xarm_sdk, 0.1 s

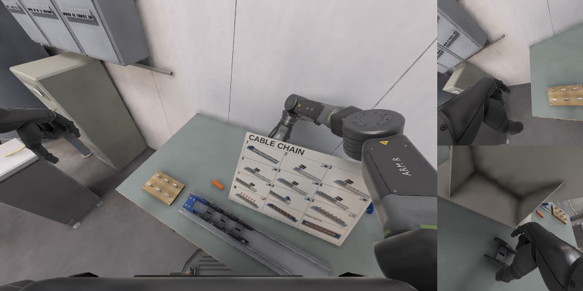R 534 -286 78, 13 -10 -99, -77 62 -17, 59, tips 15 -4 124, 15 97 125, 7 44 74, -10 40 66, -22 39 60. L 329 403 337, 1 0 -100, -100 0 -1, 49, tips 15 -3 124, 15 -90 125, 6 -43 74, -10 -40 66, -21 -39 60. Base. Head 0 48. Camera 70 1 623, 67 0 -74, 0 -100 0
right.set_servo_cartesian([534.4, -286.1, 77.8, -170.4, 0.1, -128.8])
right.set_gripper_position(527)
right.move_thumb(15.1, -4.1, 124.3)
right.move_index(15.0, 97.2, 125.4)
right.move_middle(6.5, 43.6, 73.8)
right.move_ring(-10.2, 40.1, 66.2)
right.move_little(-21.7, 39.2, 59.8)
left.set_servo_cartesian([329.1, 403.4, 336.9, -179.7, 0.1, -89.8])
left.set_gripper_position(432)
left.move_thumb(15.0, -3.0, 124.5)
left.move_index(15.3, -90.3, 125.5)
left.move_middle(6.3, -43.3, 74.3)
left.move_ring(-9.8, -40.0, 66.2)
left.move_little(-21.5, -38.8, 59.6)
base.move(0.0, 0.0, 0.0)
head.move(0.0, 48.0)

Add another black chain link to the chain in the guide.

right.set_servo_cartesian([534.4, -285.7, 74.1, -170.4, 0.1, -128.8])
right.set_gripper_position(515)
right.move_thumb(15.2, -1.5, 124.3)
right.move_index(15.0, 94.7, 125.4)
right.move_middle(6.6, 43.9, 73.2)
right.move_ring(-10.2, 40.2, 65.9)
right.move_little(-21.6, 39.3, 60.0)
left.set_servo_cartesian([329.3, 403.4, 336.8, -179.7, 0.1, -89.8])
left.move_thumb(14.7, -3.2, 124.5)
left.move_index(15.3, -90.1, 125.5)
left.move_middle(6.3, -43.3, 74.4)
left.move_ring(-9.9, -40.1, 65.7)
left.move_little(-21.3, -38.7, 59.6)
base.move(-0.1, -0.1, 0.0)
head.move(0.0, 47.9)
